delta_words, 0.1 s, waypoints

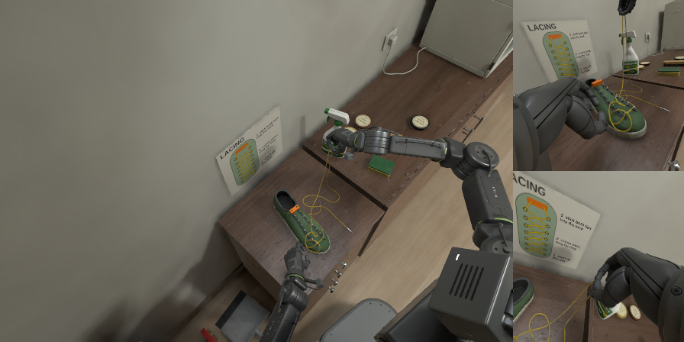R 154 984 643, -32 95 3, -44 -17 88, 0, tips 15 33 91, 16 43 92, 5 37 57, -9 35 50, -18 34 46. L 50 1161 338, 42 80 43, 35 30 -89, 5, tips 15 -27 91, 15 -52 92, 5 -36 62, -8 -34 55, -18 -33 50. Base. Camera 1295, -9 86 50, 99 10 0

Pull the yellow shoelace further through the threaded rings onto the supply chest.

R right 4 away 2 tipaway 0t500503498i501496497m500500500r500500500l501500499 L right 3 up 1 away 2 tipaway 0 open 1t500500500i500500500m500500500l500500498 B500499500
